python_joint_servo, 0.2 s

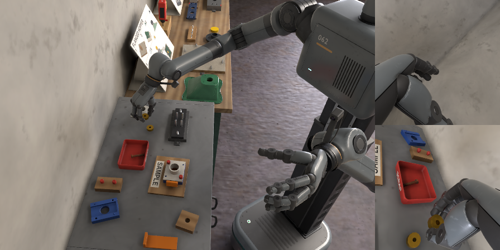R joints 2 52 -8 95 52 -52 -2, 557 -440 995, -1 -1 -100, 98 19 -1, 21, tips 17 27 123, 25 64 125, 6 65 124, -13 42 57. L joints -2 23 -18 137 -30 -48 125, 553 189 1357, 83 -55 -7, -55 -82 -13, 96, tips 17 13 122, 29 -106 123, 6 -107 125, -18 -107 121. Torso joints 856. Base. Camera 902 435 1890, -37 -59 -71, -86 52 1
right.servo_j([0.038, 0.900, -0.141, 1.652, 0.913, -0.909, -0.043])
right.gripper.move(0.021)
right.move_thumb(0.017, 0.027, 0.123)
right.move_index(0.025, 0.064, 0.125)
right.move_middle(0.006, 0.065, 0.124)
right.move_ring(-0.013, 0.042, 0.057)
left.servo_j([-0.036, 0.400, -0.319, 2.385, -0.524, -0.845, 2.176])
left.gripper.move(0.096)
left.move_thumb(0.017, 0.013, 0.122)
left.move_index(0.029, -0.106, 0.123)
left.move_middle(0.006, -0.107, 0.125)
left.move_ring(-0.018, -0.107, 0.121)
torso.move(0.856)
base.move(0.000, 0.000, 0.000)

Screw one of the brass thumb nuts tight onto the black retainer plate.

right.servo_j([-0.082, 0.936, -0.136, 1.823, 0.947, -0.907, -0.076])
right.gripper.move(0.006)
right.move_thumb(0.019, 0.045, 0.118)
right.move_index(0.024, 0.053, 0.122)
right.move_middle(0.006, 0.056, 0.120)
right.move_ring(-0.013, 0.041, 0.058)
left.servo_j([-0.036, 0.399, -0.319, 2.382, -0.525, -0.844, 2.177])
